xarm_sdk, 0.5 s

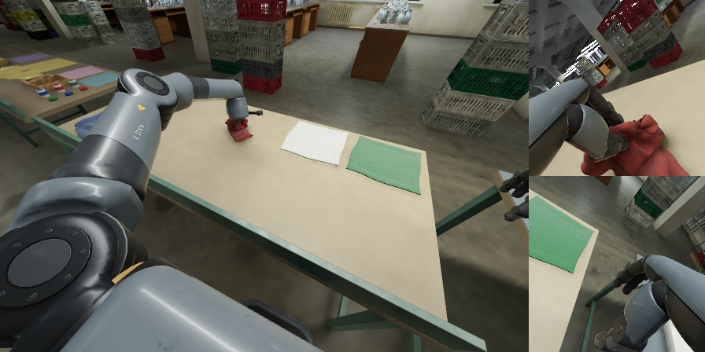R 529 -365 1000, 0 0 -100, 94 -33 0, 70, tips 17 4 123, 27 90 125, 6 90 124, -16 90 121. L 781 470 866, 31 27 -91, -69 -60 -41, 6, tips 17 -30 124, 24 -52 125, 6 -53 127, -13 -49 122. Base. Head 24 48. Camera 122 32 1314, 61 27 -74, 41 -91 0
right.set_servo_cartesian([529.2, -365.0, 999.8, -179.8, 0.1, 70.5])
right.set_gripper_position(619)
right.move_thumb(16.9, 3.6, 123.2)
right.move_index(27.5, 89.7, 124.6)
right.move_middle(5.6, 90.1, 124.2)
right.move_ring(-16.5, 90.3, 121.2)
left.set_servo_cartesian([781.0, 470.1, 865.9, -155.6, 0.0, -49.0])
left.set_gripper_position(52)
left.move_thumb(16.5, -30.0, 124.2)
left.move_index(23.9, -51.9, 125.4)
left.move_middle(5.6, -52.8, 127.0)
left.move_ring(-12.7, -49.0, 121.7)
base.move(0.0, 0.0, 0.0)
head.move(24.1, 48.0)

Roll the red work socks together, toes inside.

right.set_servo_cartesian([529.3, -364.8, 999.9, -179.9, 0.1, 70.5])
right.set_gripper_position(620)
right.move_thumb(17.0, 3.5, 123.2)
right.move_index(27.2, 90.3, 124.5)
right.move_middle(5.6, 90.3, 124.2)
right.move_ring(-16.2, 90.5, 121.2)
left.set_servo_cartesian([762.7, 446.4, 863.8, -145.8, 0.3, -46.3])
left.set_gripper_position(0)
left.move_thumb(21.8, -70.7, 105.4)
left.move_index(21.8, -27.1, 113.1)
left.move_middle(5.6, -36.5, 118.0)
left.move_ring(-13.1, -48.3, 121.1)
head.move(24.2, 48.0)
